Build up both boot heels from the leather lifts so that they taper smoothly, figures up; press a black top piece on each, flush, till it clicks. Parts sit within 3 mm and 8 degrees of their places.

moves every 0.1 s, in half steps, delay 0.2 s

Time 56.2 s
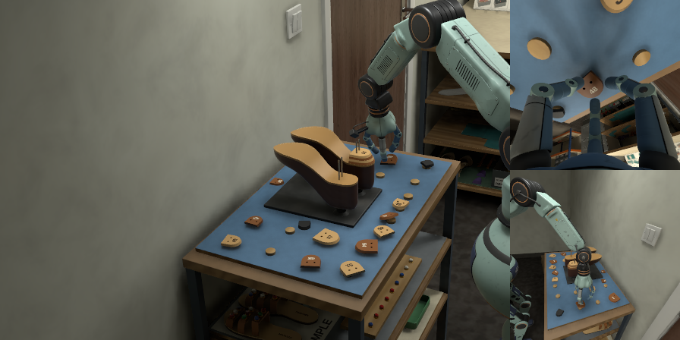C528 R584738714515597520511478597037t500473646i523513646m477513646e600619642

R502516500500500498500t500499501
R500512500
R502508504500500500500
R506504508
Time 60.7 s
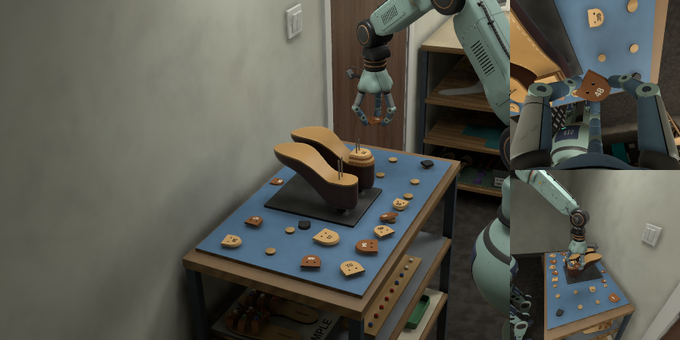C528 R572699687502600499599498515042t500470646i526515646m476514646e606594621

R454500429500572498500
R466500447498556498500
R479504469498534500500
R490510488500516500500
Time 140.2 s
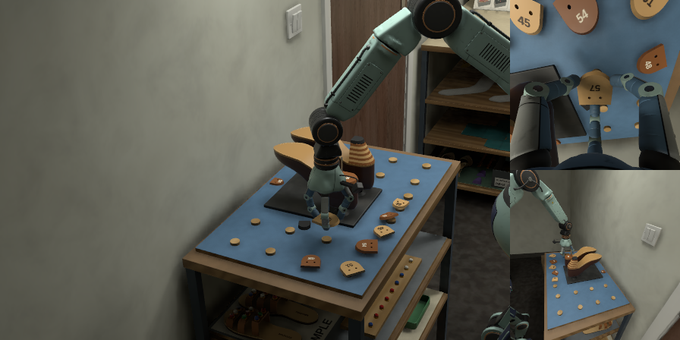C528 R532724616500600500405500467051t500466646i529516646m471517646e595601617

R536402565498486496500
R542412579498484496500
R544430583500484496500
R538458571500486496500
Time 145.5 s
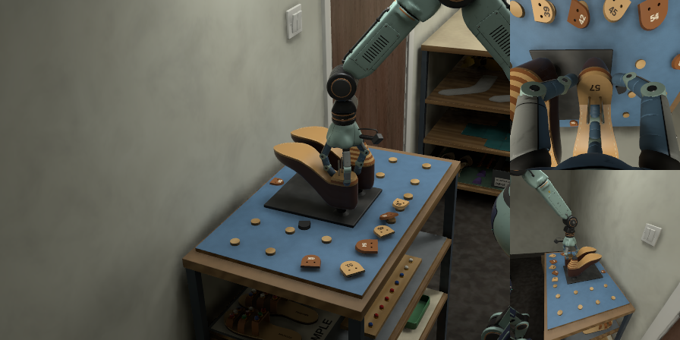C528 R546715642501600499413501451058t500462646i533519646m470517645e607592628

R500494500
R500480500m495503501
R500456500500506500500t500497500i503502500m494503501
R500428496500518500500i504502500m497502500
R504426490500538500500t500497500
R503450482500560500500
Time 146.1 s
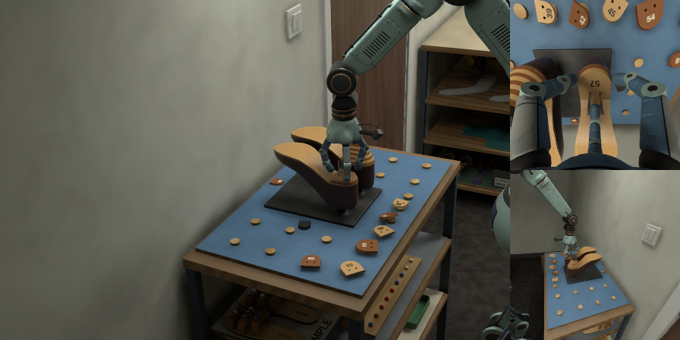C528 R546710642501600499412500453062t500461646i533519646m465520646e609590628

R503474474500576498500
R505490464500582498500
R509500454500584498500
R511502448500586500500
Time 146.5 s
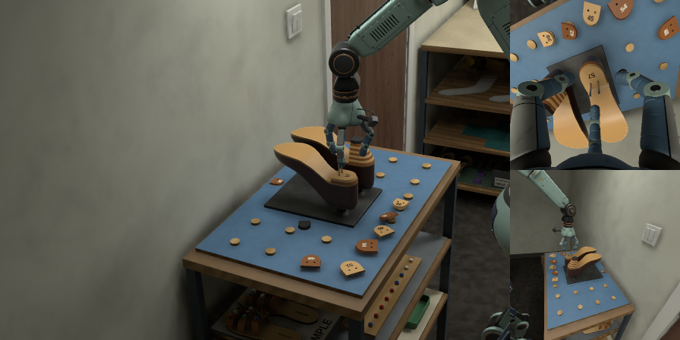C528 R547699638501600499400501492067t500458646i536521646m464521646e616585625

R510500446500586500500
R510500446500584500500
R510500444500586500500
R510500446500584498500
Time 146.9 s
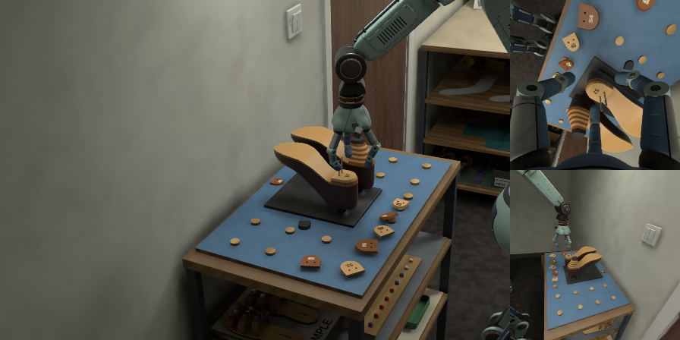C528 R549699627501600499415501552068t500458646i536521646m464521646e618584621

R510500446500584500500
R510504446500586500500
R511520448500586500500
R509548452498584500500
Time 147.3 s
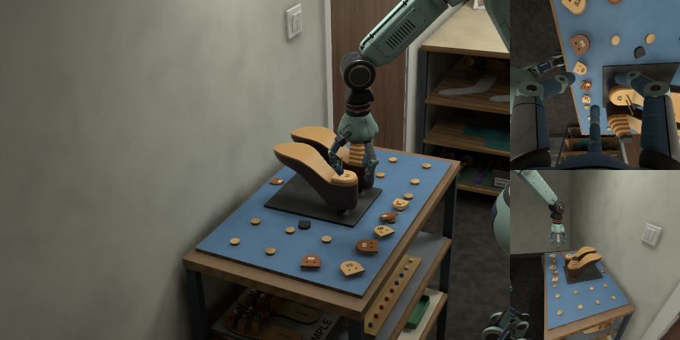C528 R552699614500600500470500596068t500458646i536521646m464521646e620582616

R507580458498584500500
R505604468500582500500
R503620478500574500500
R502620486500554502500
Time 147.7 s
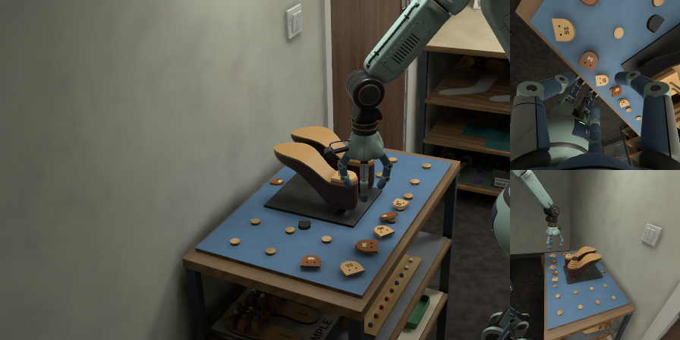C528 R553708605501600500524500597068t500458646i536521646m463521646e615585613

R502596492500532502500
R502558498
R502530500500504500500
hold
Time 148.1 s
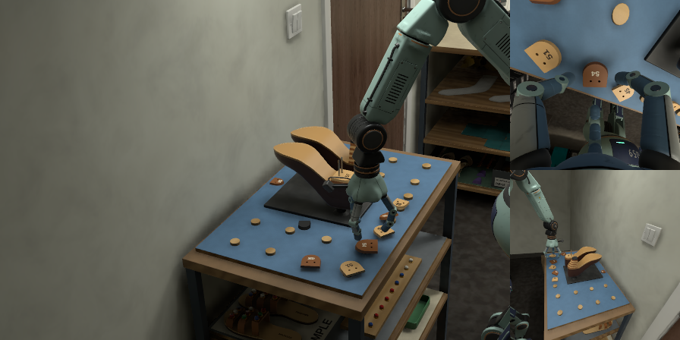C528 R554732602501600501561499579068t500458646i536521646m463521646e600596610

hold
hold
hold
R498510502
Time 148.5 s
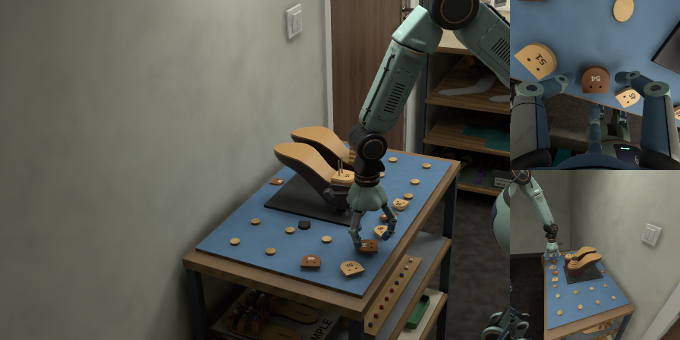C528 R554736602501600501563499578068t500458646i536521646m463521646e597598609

R498520504
R498528504
R500528502
R500524500
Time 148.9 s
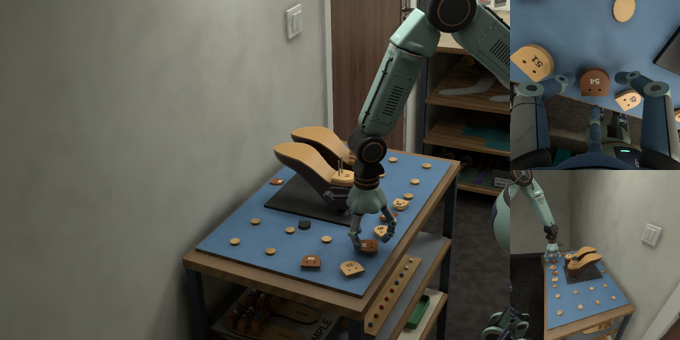C528 R554739602501600501563499578068t500458646i536521646m463521646e596600610

R500516500t500505500i495497500m505497500
R500508500t500501500i498499500m502499500
Rt500505499i494497499m506496499
Rt500504500i496498500m504498500
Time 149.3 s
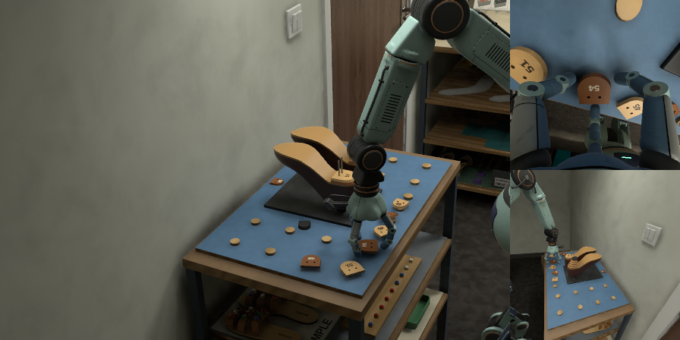C528 R554743602501600501562499578063t500461646i534520646m465520646e593603609

hold
Rt500503501i497498501m503498501
Rt500504501i497498501m504498501
Rt500501500i499499500m502499500
Rt500505498i494496497m507496497
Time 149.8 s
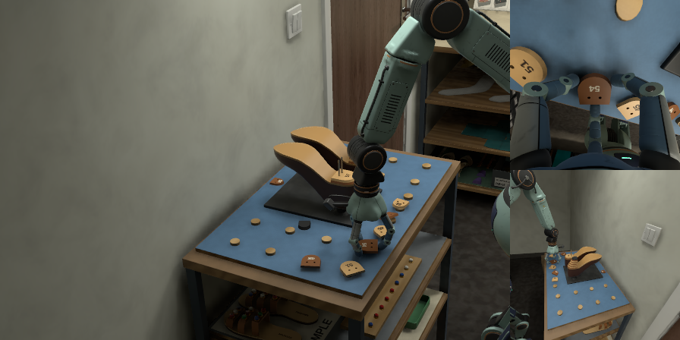C528 R554744602501600501562499578053t500465647i529517647m470517647e593603609

Rt500509496i488493495m512493495
Rt500511496i487493495m513492495
Rt500510497
hold
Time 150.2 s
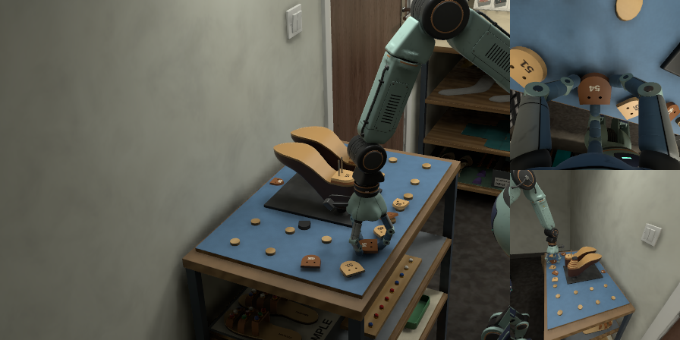C528 R554744602501600501562499578049t500467646i528516646m472516646e593603609

hold
R500498500
R500488500
R500470500
R500434500500492500500
R500400502500482500500
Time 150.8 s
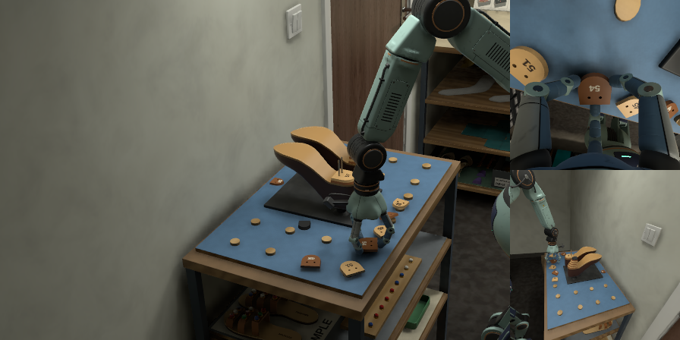C528 R554741602501600501562499578049t500467646i528516646m472516646e595601610

R498382510500460500500
R499378518500438498500
R495378528498424498500
R493384536498418498500
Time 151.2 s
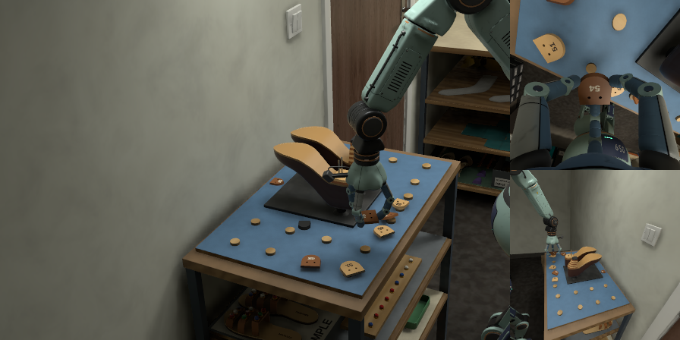C528 R554717604500600501538499593049t500467646i528516646m472516646e610588612

R491414544500416498500
R487446550500416498500
R488474556500414498500
R488492556500416498500
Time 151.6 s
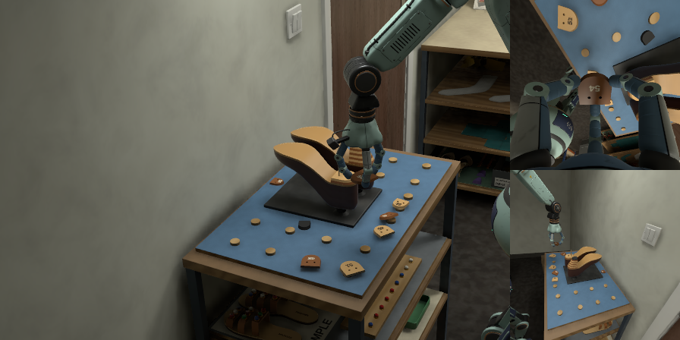C528 R552698612501600500484501599049t500467646i528516646m472516646e620582615

R488500556500414500500
R488502556498412500500
R490500554498416500500
R490500554500416500500
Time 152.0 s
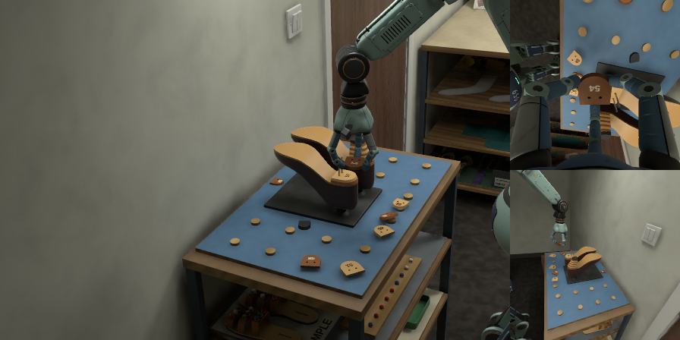C528 R549696624502600499428502570049t500467646i528516646m472516646e619583619

R489500550500414500500
R489500546498416500500
R491500540498414500500
R495500532498418500500
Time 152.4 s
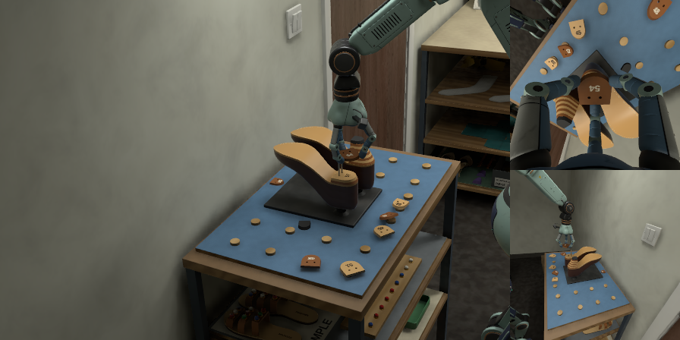C528 R547696635503600499401503514049t500467646i528516646m472516646e617585623

R497502522498430500500
R496506514500446500500
R498516506500470500500
R500524502500488500500
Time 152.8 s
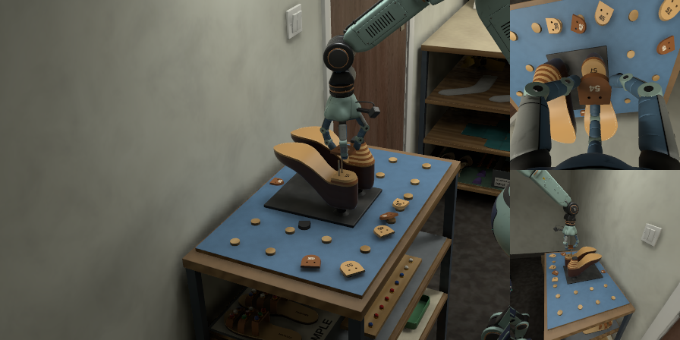C528 R546697641504600498409503459049t500467646i528516646m472516646e615586626

R500520500
hold
R500502500
hold
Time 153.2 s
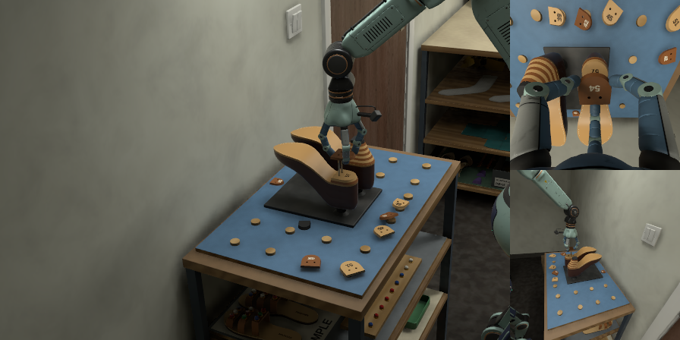C528 R546700642504600498413503451049t500467646i528516646m472516646e613588627

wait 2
R500502498500500502500
R502506498500500504500
R502508498500500504500m511492496
R500508500
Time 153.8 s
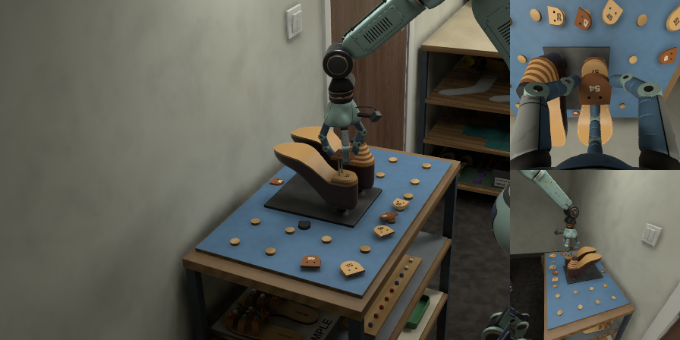C528 R546701642503600498413502451049t500467646i528516646m472516646e613588627

R500508500
R500506500
R500504500
R500504500
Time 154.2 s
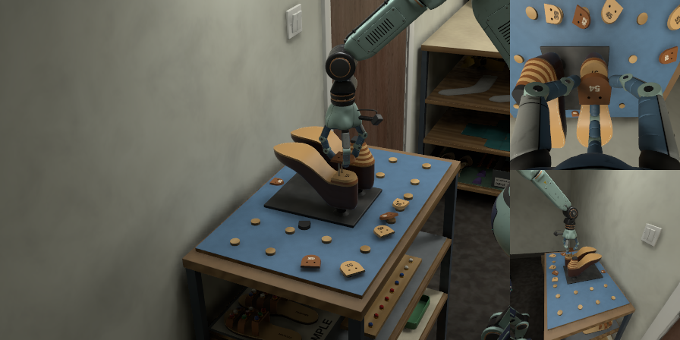C528 R546703642502600498413501451049t500467646i528516646m472516646e613588627

hold
R500504500
R500506500
R500508500
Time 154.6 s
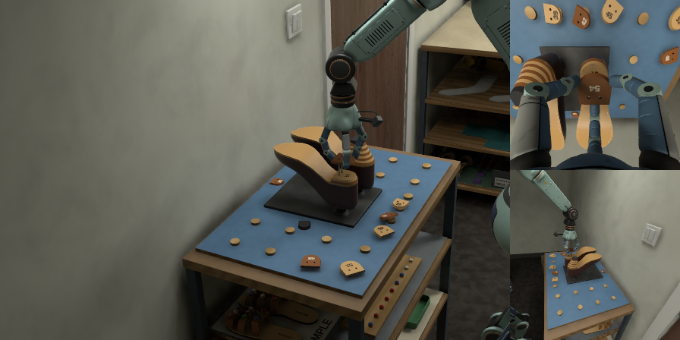C528 R546703642502600498413501451049t500467646i528516646m472516646e612588627

R500508500
R500510500
R500510500
R500510500
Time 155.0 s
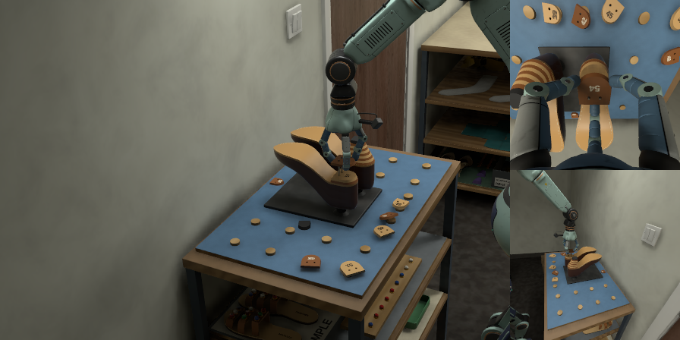C528 R546705642502600498413501451049t500467646i528516646m472516646e612589627

R500510500
R500512500
R500510500
R500510500
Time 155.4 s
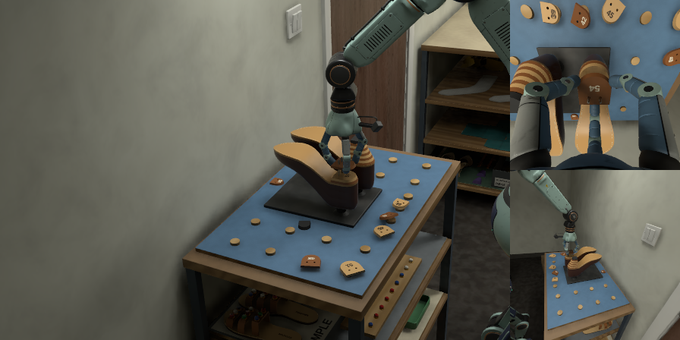C528 R546707642502600498413501451049t500467646i528516646m472516646e611589627

R500510500
R500510500
R500510502
R500510502
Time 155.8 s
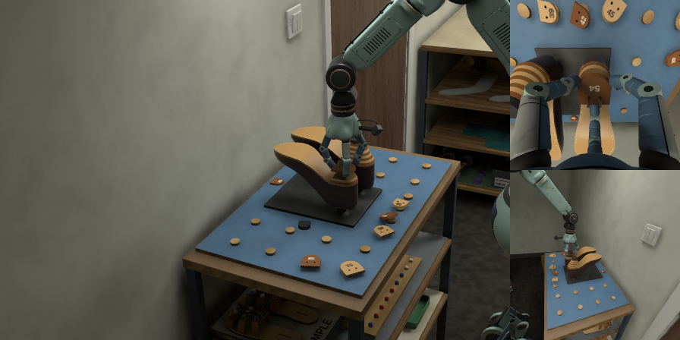C528 R546710642502600498413501451049t500467646i528516646m472516646e609590628

R500510500
R500510498
R500510500
R500510500
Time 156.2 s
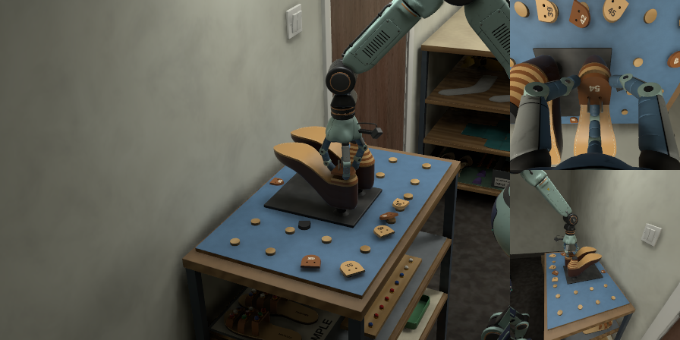C528 R546712642502600498413501451049t500467646i528516646m472516646e608591628

R500508500
hold
hold
hold
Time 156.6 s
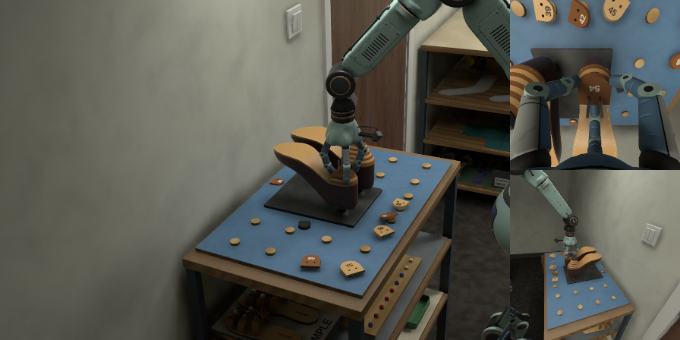C528 R546714642502600498413501451049t500467646i528516646m472516646e607592628

R500502500t500505499i494497499m506496498
Rt500500499i499500500m501500500
Rt500498500i502501500m498501500
Rt500497500i502501500m498501500
Rt500498500
hold
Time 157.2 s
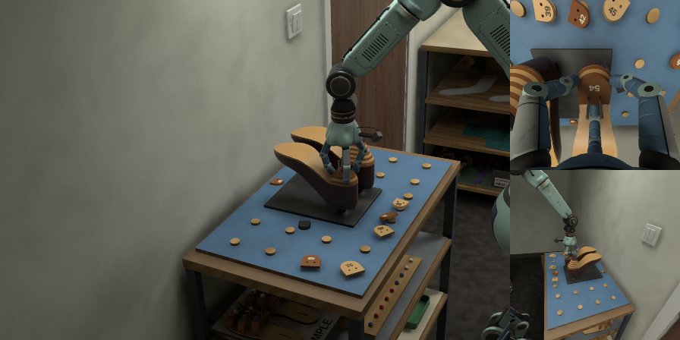C528 R546714642502600498413501451051t500465646i529516646m471516646e607592628

R500492500t500501500
R500476500t500501500
R500464496500492502500t500493500i508505500m492505500
R500460488500480502500t500492501
R499468472500460500500t500493501
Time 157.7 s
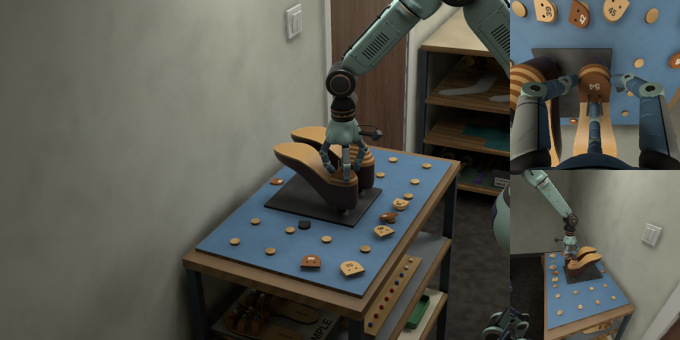C528 R546712642502600498413501451054t500464646i530517646m469517646e608591628

R495484454500438500500i503502501
R492496436500422500500i502501501
R494500424500418502500
R494500418500416502500
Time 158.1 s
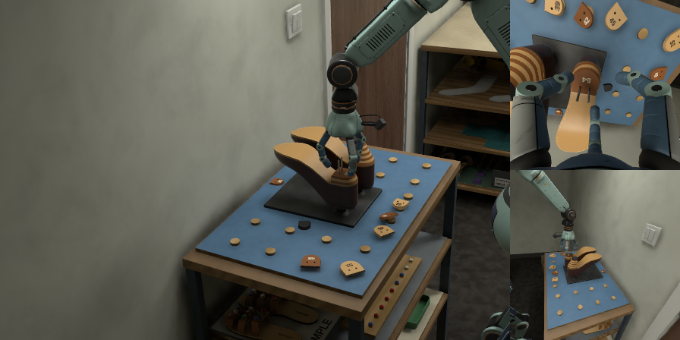C528 R545705634501600499436500423072t500456647i538522646m462522646e611588623

R494500418500416502500
R492500418500416500500
R492500418500416500500
R492500416500416500500
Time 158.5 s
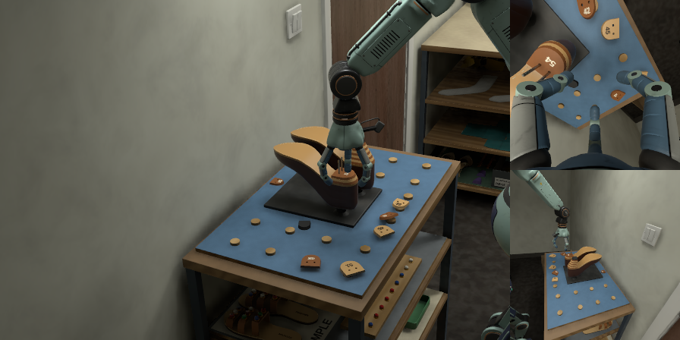C528 R544705619501600500487500401072t500456647i539522647m462522646e611588618

R494500418498416500500
R494506418498416500500
R494516418500416502500
R492542422500416502500
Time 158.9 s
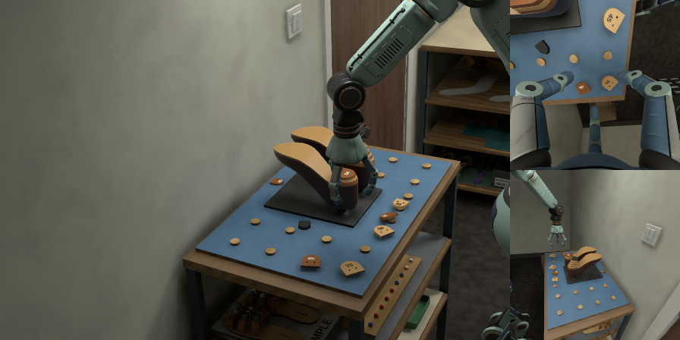C528 R543705601501600500548500412072t500456647i539522647m462522646e610588611

R494576432500420500500
R494600446500432500500
R495612464498448502500
R497594482498470502500
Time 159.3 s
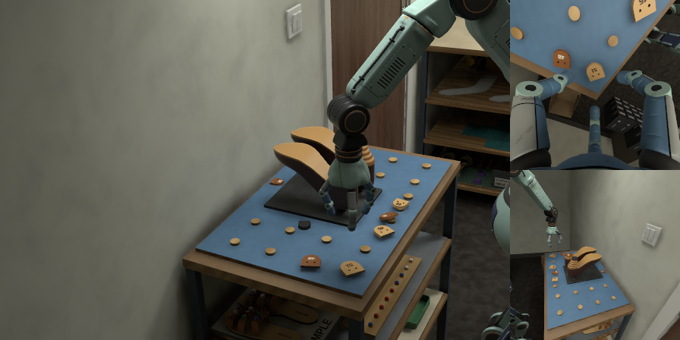C528 R541717583501600501593499463072t500456647i539522647m462522646e600597601

R500560496500488500500
R502530500
hold
hold
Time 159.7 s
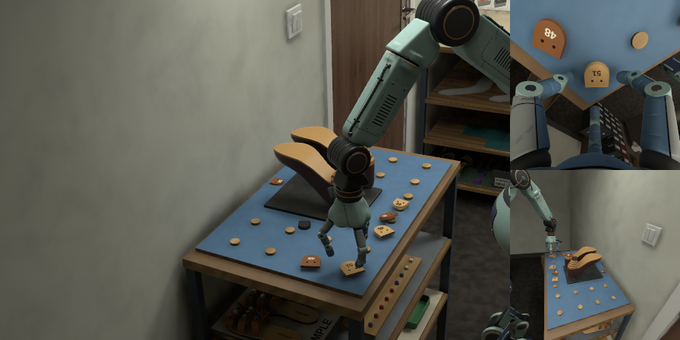C528 R541734580501600501598499482072t500456647i539522647m462522646e593604598

hold
R500512504
R498524504
R498532502498498500500
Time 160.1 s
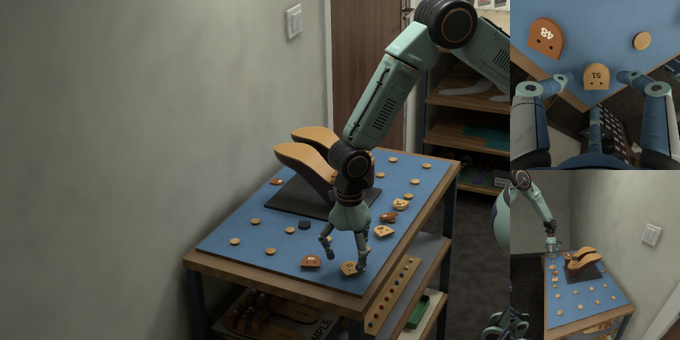C528 R541735580501600501598500481072t500456647i539522647m462522646e593605598

R500532502
R500526500
R500518500t500506500i495497500m505497501
Rt500512500i489494500m510494501
